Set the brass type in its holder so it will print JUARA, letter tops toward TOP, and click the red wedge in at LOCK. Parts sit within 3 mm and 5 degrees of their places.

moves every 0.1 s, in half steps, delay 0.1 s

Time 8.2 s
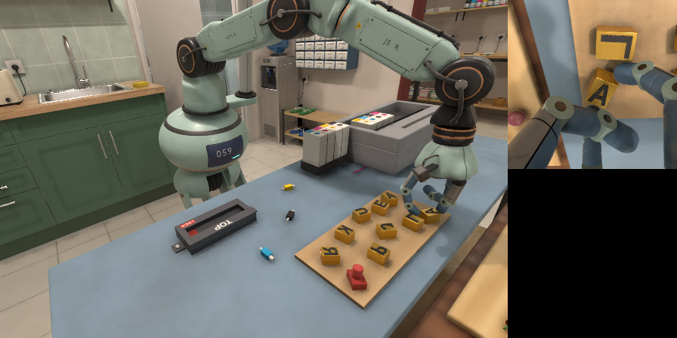C526 R584581358501600495493505600037t500529602i522512647m478513647e524488416

Rm506497500
Ri494497499m508496499
Ri491496498m511495497
Ri488496497m514494496
Ri485496495m515496494
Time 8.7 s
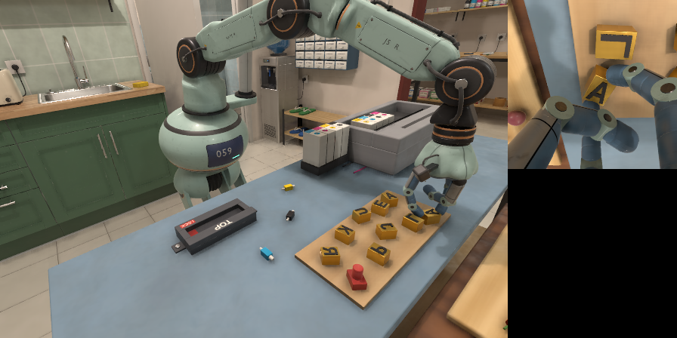C526 R584581358501600495493505600033t500529602i521510648m480509648e524488416

Ri483497493m516498493
Ri482499493m516501494
hold
hold
R500494500
R500486500
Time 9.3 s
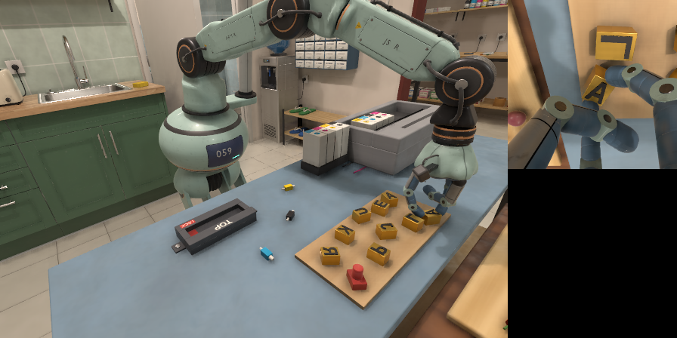C526 R584581358501600495493505600033t500528602i520510648m479509648e524488416

R500470500
R497456501500502500500
R484444503498516495500
R466440506495534490500
R445448510492556482500
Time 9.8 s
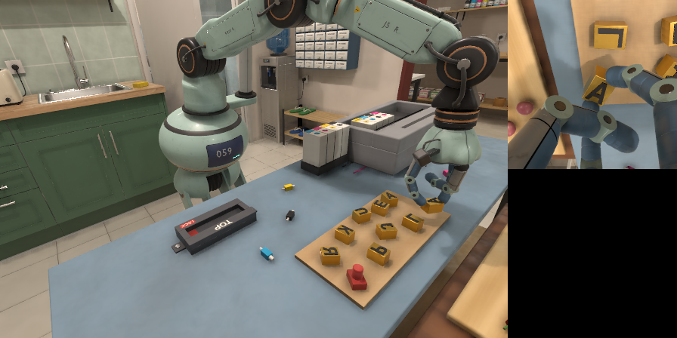C526 R582571358503600493501507600033t500529602i520511648m479510648e520474418

R429462512491574473500
R422472514493584467500
R420480515495588466500
R418484514500588470500
R420488515508586473500
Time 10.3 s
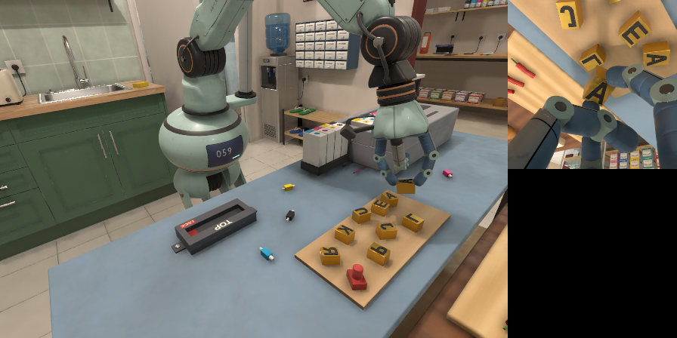C526 R563562361520595477569502572034t500529602i520511648m479510648e503447425

R420490513514588475500
R422492514517588478500
R422492514518586479500
R421494511518588479500
R421494511517590478500
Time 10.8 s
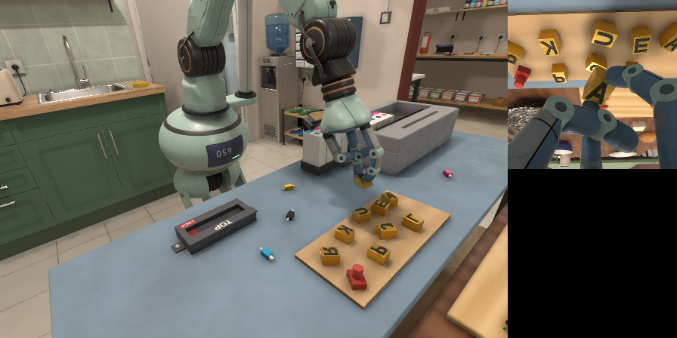C526 R542560364521594472597477498033t500529602i520511648m479510648e493437430

R420494513517590478500
R420496513517590478500
R422498514517590478500
R423498512516590480500
R423498512520590482500
